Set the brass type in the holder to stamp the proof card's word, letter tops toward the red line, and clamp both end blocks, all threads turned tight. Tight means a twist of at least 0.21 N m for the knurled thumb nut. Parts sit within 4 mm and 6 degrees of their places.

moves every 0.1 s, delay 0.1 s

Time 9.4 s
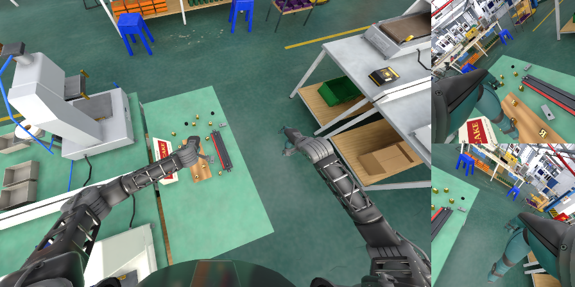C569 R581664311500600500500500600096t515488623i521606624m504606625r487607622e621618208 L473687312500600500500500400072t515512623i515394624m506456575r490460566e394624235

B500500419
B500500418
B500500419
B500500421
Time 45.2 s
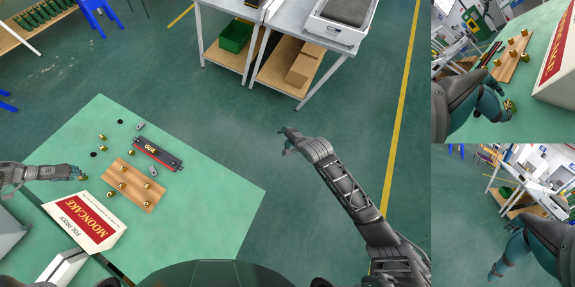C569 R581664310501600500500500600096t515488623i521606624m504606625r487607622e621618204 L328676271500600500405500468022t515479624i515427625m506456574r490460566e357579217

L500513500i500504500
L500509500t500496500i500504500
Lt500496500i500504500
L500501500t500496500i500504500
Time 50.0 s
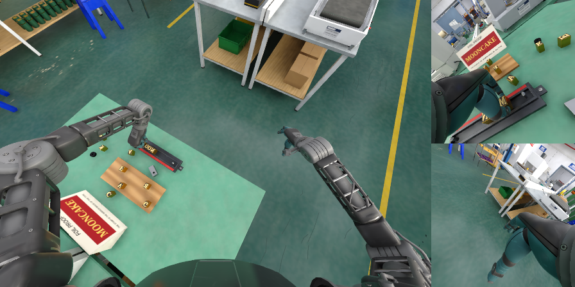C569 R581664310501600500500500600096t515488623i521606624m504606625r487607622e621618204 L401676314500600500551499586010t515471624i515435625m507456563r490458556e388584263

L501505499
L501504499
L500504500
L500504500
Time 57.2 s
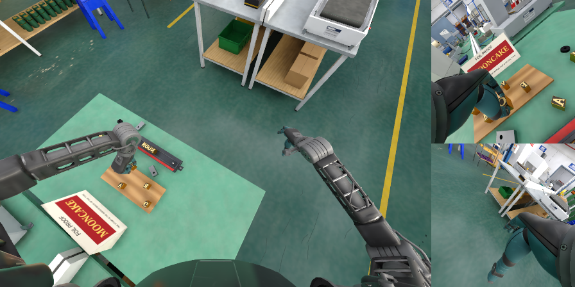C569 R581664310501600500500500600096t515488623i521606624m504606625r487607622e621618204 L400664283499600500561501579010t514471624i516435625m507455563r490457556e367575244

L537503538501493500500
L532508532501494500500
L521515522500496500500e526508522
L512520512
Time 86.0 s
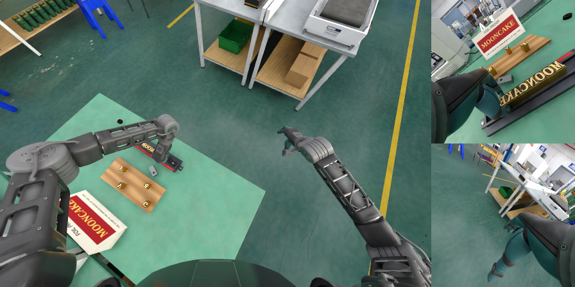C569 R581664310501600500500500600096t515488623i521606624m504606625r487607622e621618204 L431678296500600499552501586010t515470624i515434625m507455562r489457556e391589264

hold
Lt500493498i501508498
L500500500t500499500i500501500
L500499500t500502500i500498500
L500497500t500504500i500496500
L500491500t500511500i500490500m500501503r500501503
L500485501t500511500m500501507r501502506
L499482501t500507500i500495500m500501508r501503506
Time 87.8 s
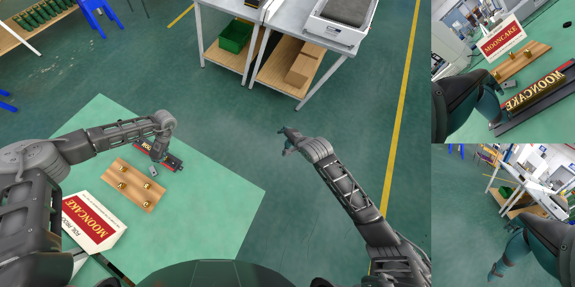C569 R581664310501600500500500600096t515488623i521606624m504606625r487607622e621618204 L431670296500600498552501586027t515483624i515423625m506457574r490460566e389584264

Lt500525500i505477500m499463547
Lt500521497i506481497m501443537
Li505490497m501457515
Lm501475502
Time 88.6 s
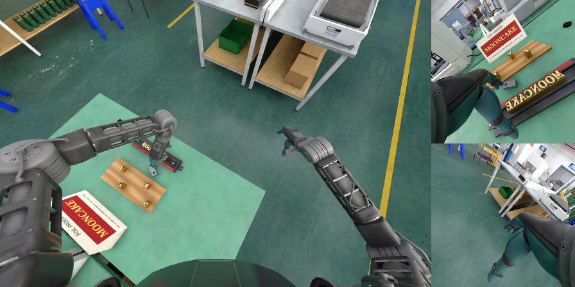C569 R581664310501600500500500600096t515488623i521606624m504606625r487607622e621618204 L431670296500600498552501586096t515512623i524394624m506395626r490460566e389584264

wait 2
L499499501500501500500t500498501i500502501m500501500
L496496504500504500500t500483501i500515501m500512499
L491493509501509499500t500484501i500511501
L483494518501517499500t501488501i500511500m500511500
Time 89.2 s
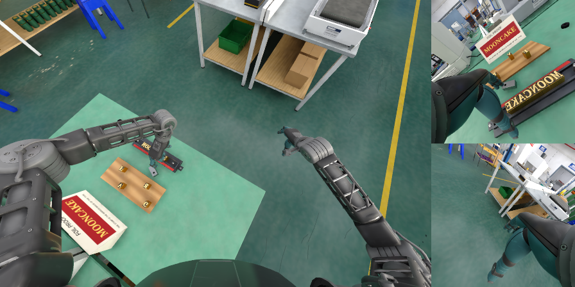C569 R581664310501600500500500600096t515488623i521606624m504606625r487607622e621618204 L430669297500600498554501584095t514508624i524400626m506398626r490460566e388584264

L475497527501526500500t501495500i500510499m500512500
L468499535500534500500t500498498i500511499m500512500
L462500540500539500500t500499498i500511500m500512500
L458500543501542501500t500491499i500506500m500505500
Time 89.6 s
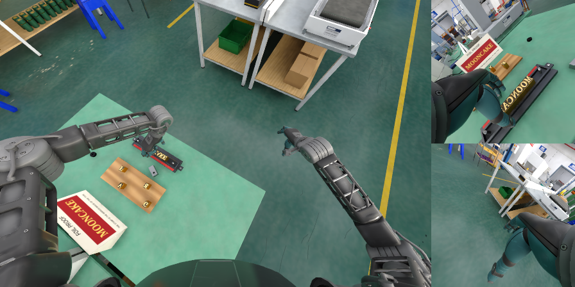C569 R581664310501600500500500600096t515488623i521606624m504606625r487607622e621618204 L420668307501600499580500560064t515495625i524416625m506415625r490460566e388580264

L457500545501543501500t500489500i500505500m500505500
L457500546501544500500t500498500i500502500m500502500
L457500545501544500500t500494500i500506500m500506499r500500498
L459500542501542500500t500499500i500500501m500501500r500500501
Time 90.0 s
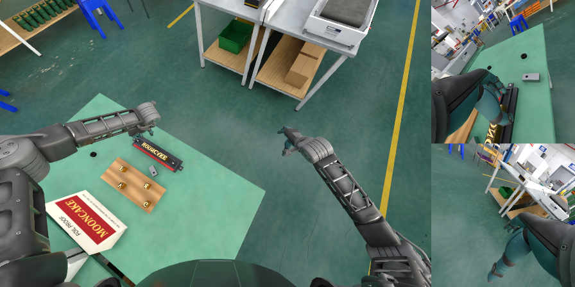C569 R581664311501600500500500600096t515488623i521606624m504606625r487607622e621618204 L402668326500600498600500502049t515486624i524423625m506422625r490460566e384575262

L464502537501537500500t500491499i500503499m500503499r500500499
L473509529502528500500t500498500i500498500m500499501r500500501
L482516520502519500500i500499500
L491517509501510500500
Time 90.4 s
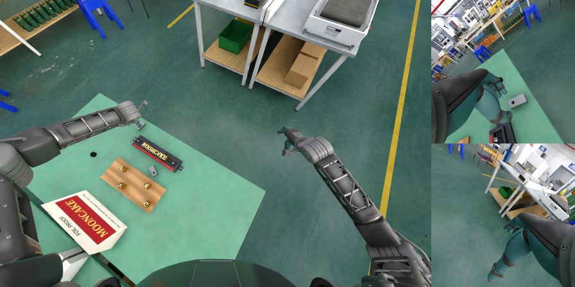C569 R581664311501600500500500600096t515488623i521606624m504606625r487607622e621618204 L387669342499600499587500451041t515481624i524426625m506425625r490460565e379574258

L497514502e504502503
L500508500e503502503
L500503501e502501502
Le499501498
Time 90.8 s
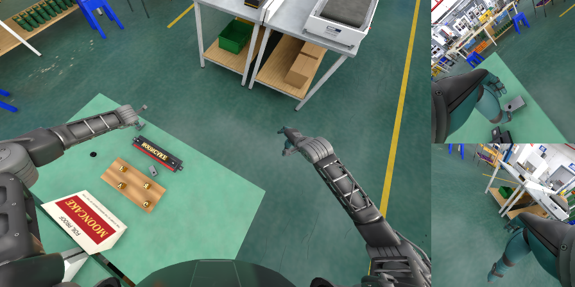C569 R581664310501600500500500600096t515488623i521606624m504606625r487607622e621618204 L385675344499600500583501444043t515482624i524424625m506424626r490460566e380576259

hold
hold
hold
L501505500501500500500t500495500i500505500m500506500
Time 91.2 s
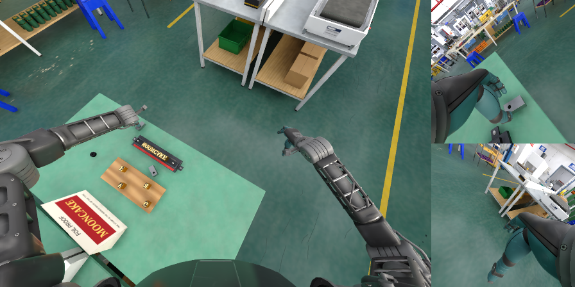C569 R581664310501600500500500600096t515488623i521606624m504606625r487607622e621618204 L384675344499600500583501444043t515482624i524424625m506424626r490460566e380576259

L501510499
L501515498t500495500i500505500m500506500
L501516499501501500500t500496500i500505500m500506500
L500513500t500496500i500505500m500506500
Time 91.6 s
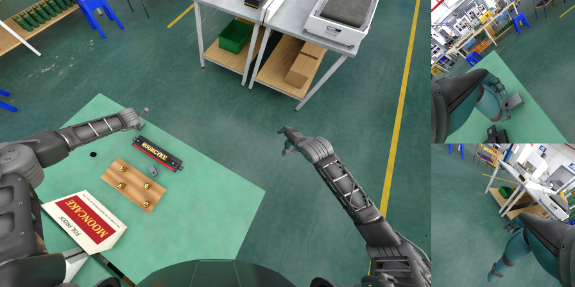C569 R581664310501600500500500600096t515488623i521606624m504606625r487607622e621618204 L385680344499600501583501444032t515477624i524429625m506430626r490460566e381578259

L500509500500500500500t500496500i500505500m500506500
L500504500t500496500i500505500m500501499
Lt500496500i500505500
Lt500498499i500501499m500503499
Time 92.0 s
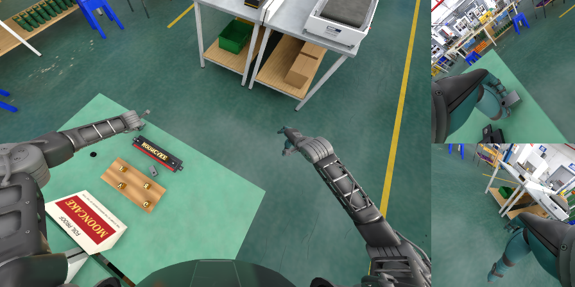C569 R581664311501600500500500600096t515488623i521606624m504606625r487607622e621618204 L385683344499600501582501443024t515474625i524435626m506434626r490460566e382581260

Lt500491497i499504498m500507498r500500498
Lt501485496i499508498m500509498r500500497
Lt501483495i499509498m500509497r500500497
Li499508498m500508497r500500497
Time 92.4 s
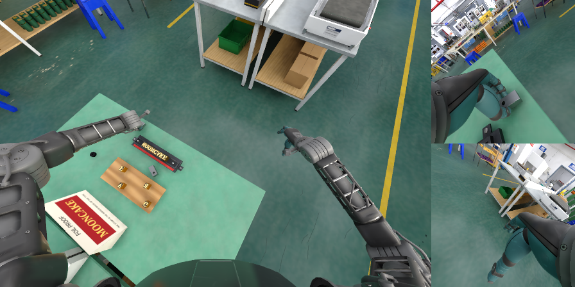C569 R581664310501600500500500600096t515488623i521606624m504606625r487607622e621618204 L385683344499600501582501443021t515472624i524436625m506436625r490460564e382581260

Lm500508497r500500497
L500499500r500500497
L500491500r500499497
L500482500
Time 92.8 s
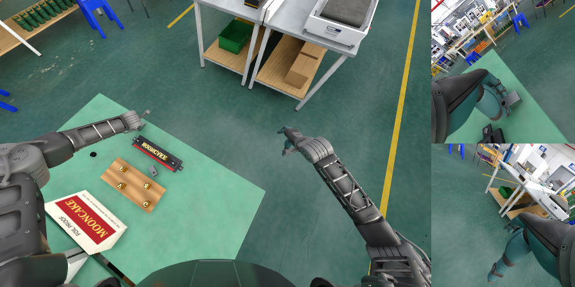C569 R581664310501600500500500600096t515488623i521606624m504606625r487607622e621618204 L385682344499600501582501443021t515472624i524436625m507437625r490460560e382581260

L500470501500500499500r500499497
L502464498500497499500
L514466487500487499500
L528475474499477499500r500499499e500487502
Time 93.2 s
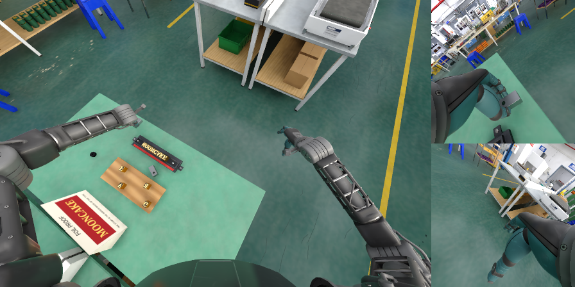C569 R581664311501600500500500600096t515488623i521606624m504606625r487607622e621618204 L386670343500600501585501447021t515472624i524436625m507437625r490458557e378575257

L539487464499470499500
L544496459499465500500
L545500456499463500500
L546500456499463500500
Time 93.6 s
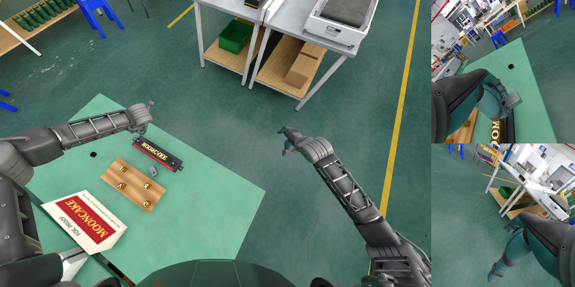C569 R581664310501600500500500600096t515488623i521606624m504606625r487607622e621618204 L402665327501600501599500489021t515472624i524436625m507437625r490457556e380573259

L545500456499462500500
L545500457499462500500
L546501456499463500500
L545501456499463500500e512514506
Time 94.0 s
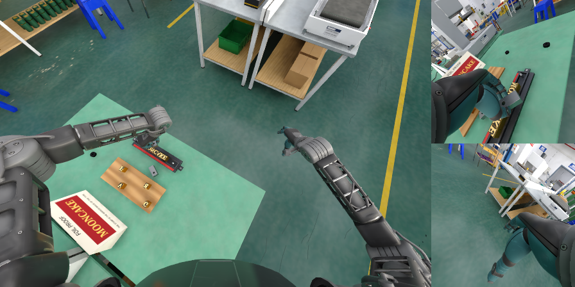C569 R581664310501600500500500600096t515488623i521606624m504606625r487607622e621618204 L421665309500600502590499543021t515472624i524436625m507437625r490457556e386578264

L542501459499465500500e509512504
L537502465499469500500
L529507472499476500500
L521512480499483500500
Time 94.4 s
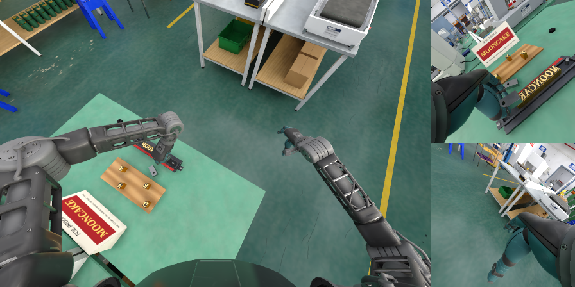C569 R581663310501600500500500600096t515488623i521606624m504606625r487607622e621618204 L438665293499600501561499579021t515472624i524436625m507437625r490457556e389583265

L511514489499491499500
L504512496
L500507499
L500503500t502484495m499509496r500499500
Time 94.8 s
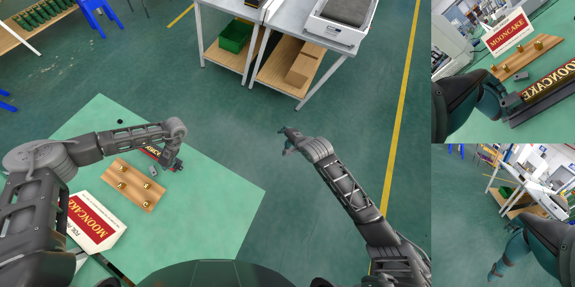C569 R581663310501600500500500600096t515488623i521606624m504606625r487607622e621618204 L442671289500600500552500586021t515472624i524436625m507437625r490457556e391587265

hold
hold
hold
L500500501500500501500
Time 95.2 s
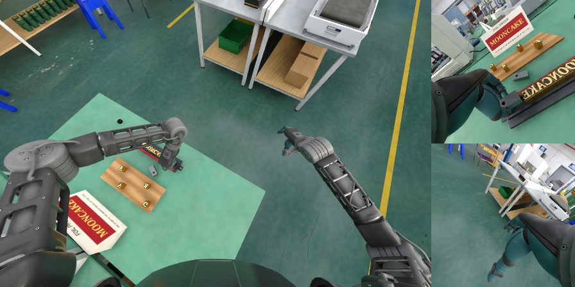C569 R581664310501600500500500600096t515488623i521606624m504606625r487607622e621618204 L442671289500600500552500585021t516472624i524436625m506437625r490457556e391588265

L499502502499501503500
L498504502499502503500
L499505501
L499505500500500501500
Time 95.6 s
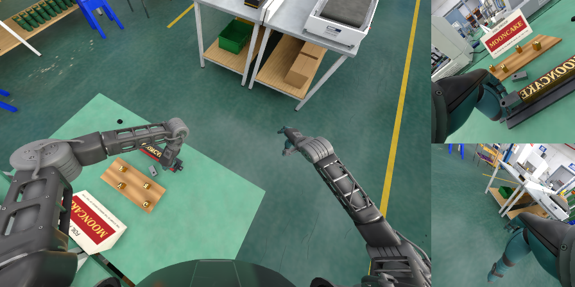C569 R581664310501600500500500600096t515488623i521606624m504606625r487607622e621618204 L441673289497600499553502585021t516472624i524436625m506437625r490457556e393588266

L500505500
L501505500
L500503499
L499501500
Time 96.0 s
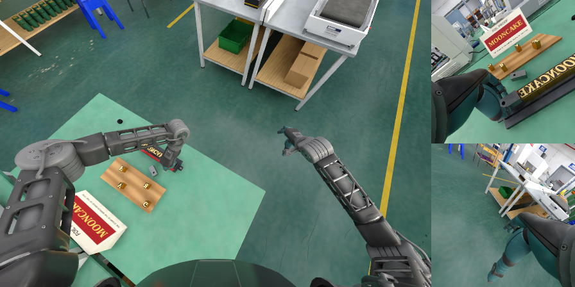C569 R581664310501600500500500600096t515488623i521606624m504606625r487607622e621618204 L442675289496600499553503585021t516472624i524436625m506437625r490457556e394589266

hold
L500500501
Lt500484496
L501501500
L500503500
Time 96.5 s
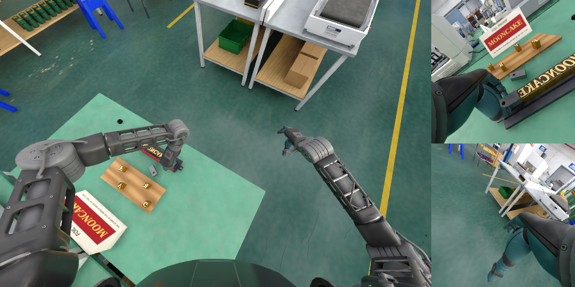C569 R581664310501600500500500600096t515488623i521606624m504606625r487607622e621618204 L441675289496600499553503585021t516473624i524436625m506437625r490457556e394590266

L500504500
L500504500
L500504500
L500505500
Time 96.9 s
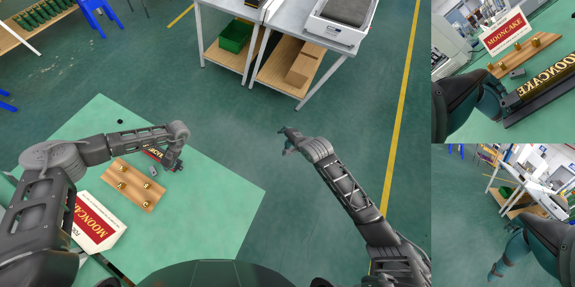C569 R581664310501600500500500600096t515488623i521606624m504606625r487607622e621618204 L441677289496600499553503585021t516473624i524436625m506437625r490457556e395590266

L500505500
L500504501
hold
hold
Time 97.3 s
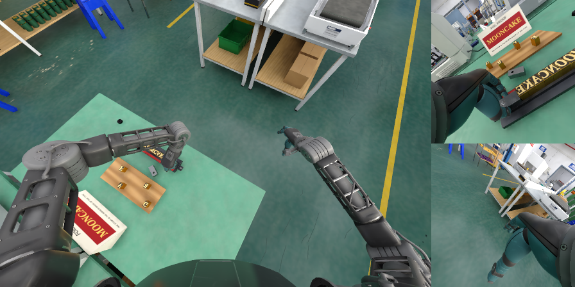C569 R581664310501600500500500600096t515488623i521606624m504606625r487607622e621618204 L441679289496600499553503585021t515473624i524436625m506437625r490457556e395591266

Lt501489497i499505498m500506498
L500500500t500497500i500501500m500501500
L500499500t500502500i500498500m500499500
L500497500t500503500i500496500m500496500
L500491500t500506500i500493500m500492500r500501501
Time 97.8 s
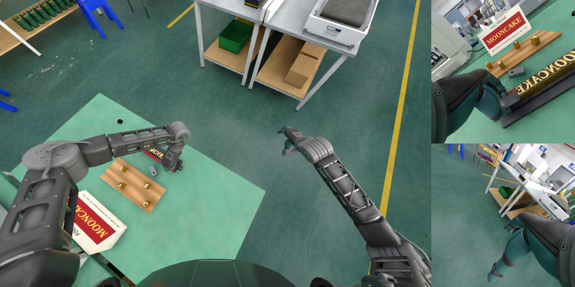C569 R581664310501600500500500600096t515488623i521606624m504606625r487607622e621618204 L441679289496600499553503585023t515474625i524435625m506436625r490457556e395591266

L499483500501501499500t500510500i500490500m500488500r500502505
L493476498501503499500t500507500m500491500r500503506
L486474494501506499500t500503500r500502506
L472482488500513499500r500501505
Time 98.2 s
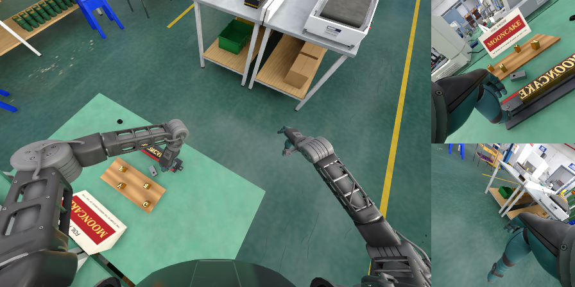C569 R581663311501600500500500600096t515488623i521606624m504606625r487607622e621618204 L440672289497600501555501584043t515483624i524425625m506424625r490459560e392588265

L460492482499519499500
L456499480499521499500r500500502
L460503481499519500500
L472510487499514500500
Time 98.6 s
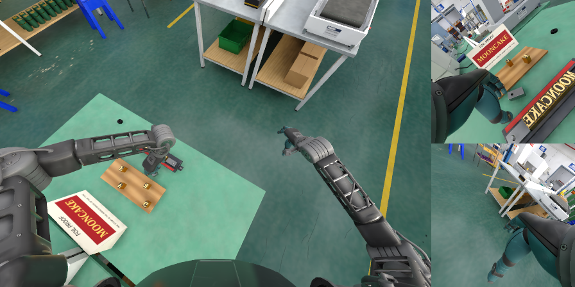C569 R581664310501600500500500600096t515488623i521606624m504606625r487607622e621618204 L426668282499600501573500568044t515483624i524424625m506423625r490460565e379582257

L483516492499509500500
L492516496500504501500
L497512499
L500507500
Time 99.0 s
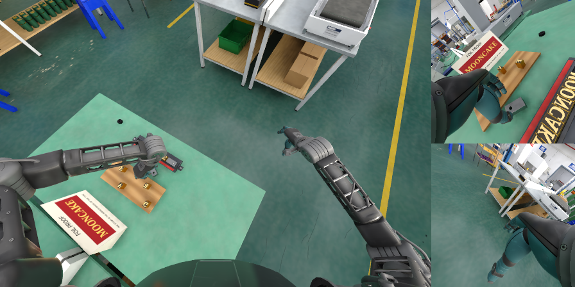C569 R581664310501600500500500600096t515488623i521606624m504606625r487607622e621618204 L417673278499600500583501556044t515483624i524424625m506423625r490460566e375582251

L500503501
hold
L500500500
hold
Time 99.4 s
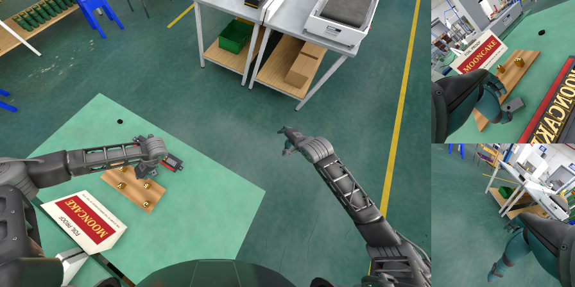C569 R581664310501600500500500600096t515488623i521606624m504606625r487607622e621618204 L417675278498600500583501556044t515483624i524424625m506423625r490460566e375583252

hold
L501505499t500495500i500505500m500504500e503500503
L502510499499501500500e505502505
L502514499t500495500i500505500m500504500
L501516498t500495500i500505500m500504500
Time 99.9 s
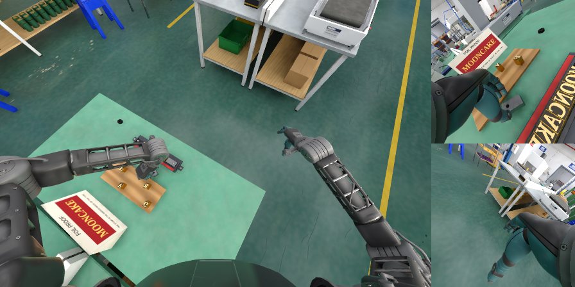C569 R581664311501600500500500600096t515488623i521606624m504606625r487607622e621618204 L417678278499600499583502556036t515479625i524428625m506427625r490460566e376583253

L500513499t500496500i500505500m500504500
L500509500t500496500i500505500m500504500
L500504500t500495500i500505500m500504500
Lt500495500i500505500m500504500
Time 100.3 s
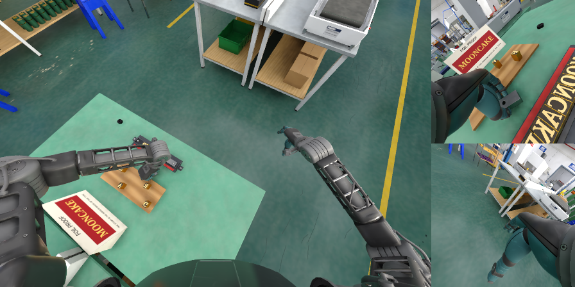C569 R581664310501600500500500600096t515488623i521606624m504606625r487607622e621618204 L417683278498600499583502556026t515474625i524434625m506432625r490460566e378586254

Lt499500500i500499500m500504500
Lt500500499m500504500
Lt500495499i500504499m500501500
Lt501487497i499508498m500503498r500500499
Lt501482495i499510498m500506497r500500497
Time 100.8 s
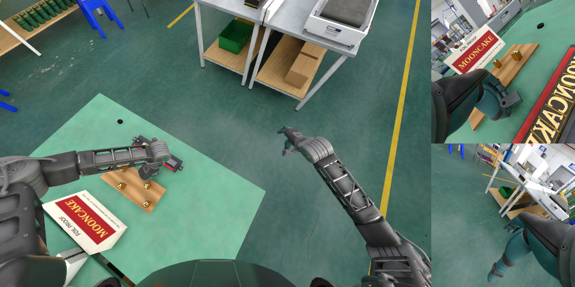C569 R581664310501600500500500600096t515488623i521606624m504606625r487607622e621618204 L417683277498600499583502556024t515474624i524434625m506435625r490460566e378586254

Lt501481494i498510497m500507497
L500499500r500500497
L500491500t502482495r500500497
L500481501500500499500
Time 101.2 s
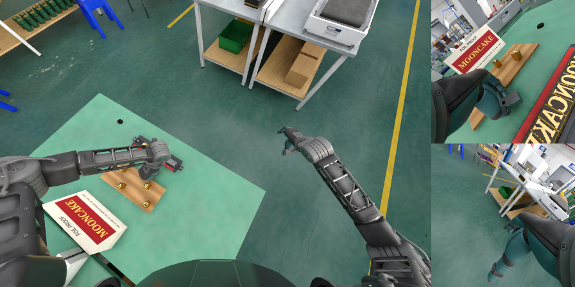C569 R581664310501600500500500600096t515488623i521606624m504606625r487607622e621618204 L417683277498600499583502556021t515471624i524436626m506435625r490460562e378586254

L499470502501499499500i499510497r500499497
L498464502501496499500
L495468507500484500500
L492477513500470500500r500499498
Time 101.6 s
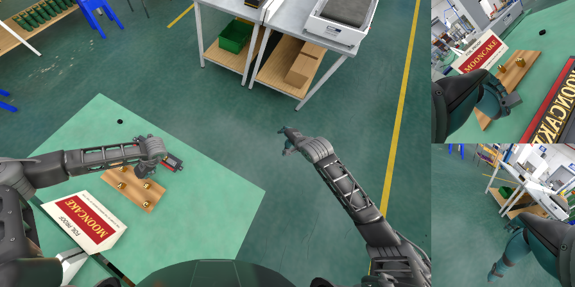C569 R581664310501600500500500600096t515488623i521606624m504606625r487607622e621618204 L417672278500600500582500558021t515471624i524436626m506435625r490459559e374581251

L489488518500461500500
L488496518499458500500e499499499
L488500518499457500500r500499499
L489499519500457501500
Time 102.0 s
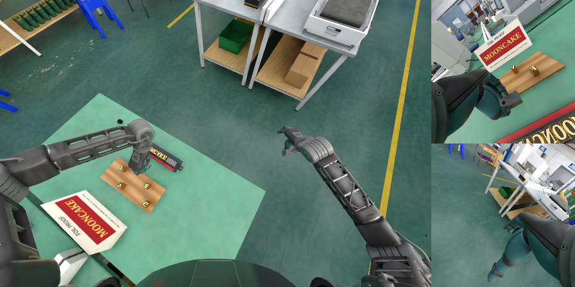C569 R581664310501600500500500600096t515488623i521606624m504606625r487607622e621618204 L413666284500600500542500591021t515471624i524436626m506435625r490458557e372579249

L488500518500457501500
L488500517500457500500
L488500518501457500500
L488500518501457501500
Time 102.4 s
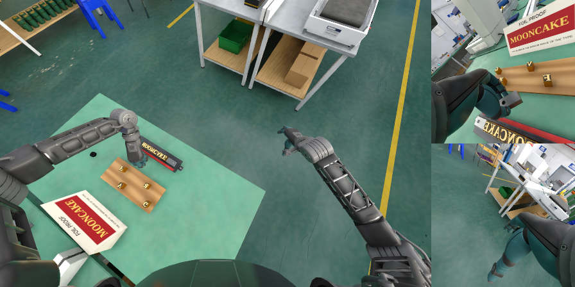C569 R581664310501600500500500600096t515488623i521606624m504606625r487607622e621618204 L408666292500600499479501598021t515471624i524436626m506435625r490457556e371580247

L488500518500458500500
L489500518500458500500e492497488
L488499518501457500500e490495486
L488499518501457500500
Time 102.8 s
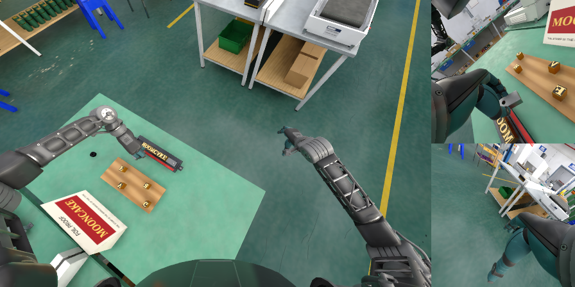C569 R581664310501600500500500600096t515488623i521606624m504606625r487607622e621618204 L404666300500600499425501566021t515471624i524436626m506435625r490457556e368581242

L488500517500457500500
L489500517500457501500
L489499518501458501500
L489499518501458500500t503483495
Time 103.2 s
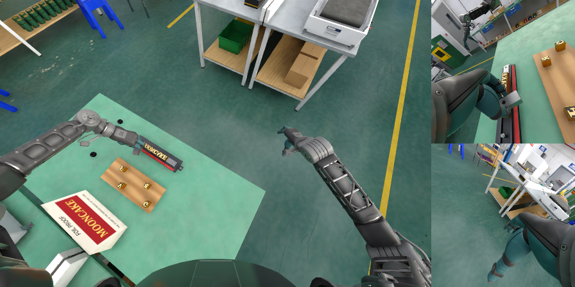C569 R581664310501600500500500600096t515488623i521606624m504606625r487607622e621618204 L399666307500600498400500507021t515471624i524436626m506435625r490457556e363579235

L489500517501457500500
L490499517501458500500
L491499516501461501500
L493500515501465501500
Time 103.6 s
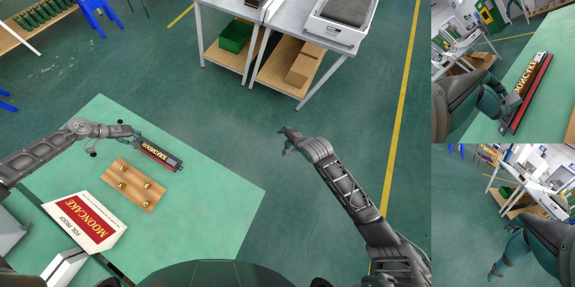C569 R581664310501600500500500600096t515488623i521606624m504606625r487607622e621618204 L393666315501600499416500446021t516471624i524436626m506435625r490457556e360577227

L495505512501472500500
L497511509501480500500
L499513505501489500500
L500512501
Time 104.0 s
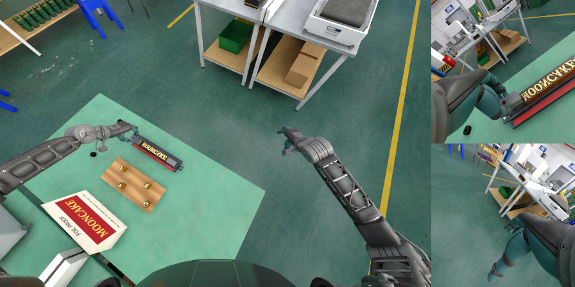C569 R581664310501600500500500600096t515488623i521606624m504606625r487607622e621618204 L390669320501600499446500416021t516471624i524436626m506435625r490457556e359576226

L499508499
L499503500500500501500
hold
hold
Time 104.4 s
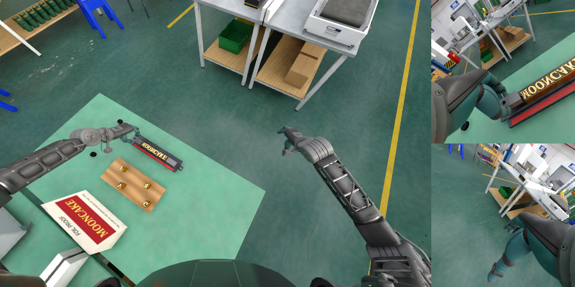C569 R581664310501600500500500600096t515488623i521606624m504606625r487607622e621618204 L390672321500600500449500414021t516471624i524436626m506435625r490457556e360577227

hold
L500499500500500499500
L500500499499500497500
L500502499498500495500
